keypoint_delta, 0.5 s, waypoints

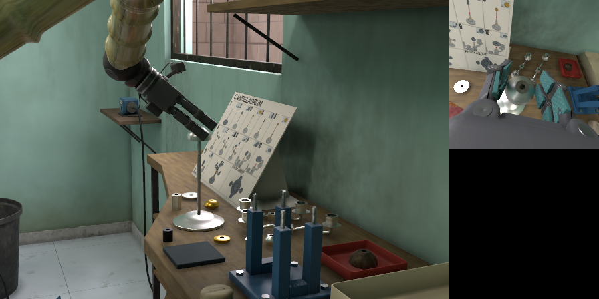R -49 202 1269, 76 64 15, 20 0 -98, 56. Camera 1259, 0 20 98, 100 -1 0

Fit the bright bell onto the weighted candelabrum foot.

R500618500501501495499501506
